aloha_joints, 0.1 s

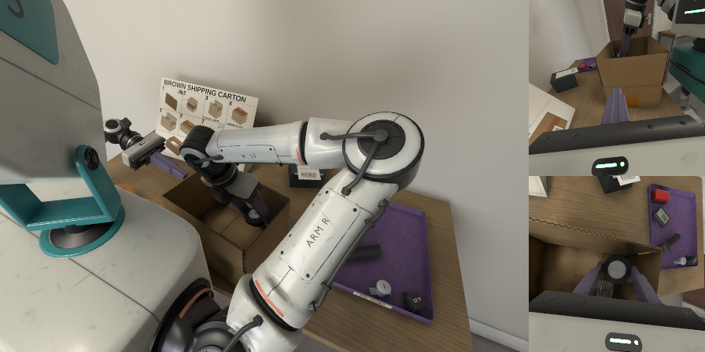R joints 129 20 -103 125 -74 91 104, 354 -115 139, 30 -29 -91, -15 -96 25, 65. L joints 46 77 -51 112 150 -59 100, 387 154 134, 1 -95 -31, -100 -1 0, 0. Torso joints 229. Base. Camera -8 -306 642, 67 32 -67, 45 -89 3
[0.799, 1.350, -0.894, 1.956, 2.610, -1.031, 1.746, 0.00, 2.250, 0.356, -1.802, 2.177, -1.291, 1.586, 1.807, 0.50, 0.229, 0.000, 0.000, 0.000]

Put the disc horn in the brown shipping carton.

[0.795, 1.349, -0.896, 1.955, 2.610, -1.029, 1.741, 0.00, 2.155, 0.323, -1.915, 2.238, -1.441, 1.510, 1.898, 0.43, 0.231, 0.000, 0.000, 0.000]
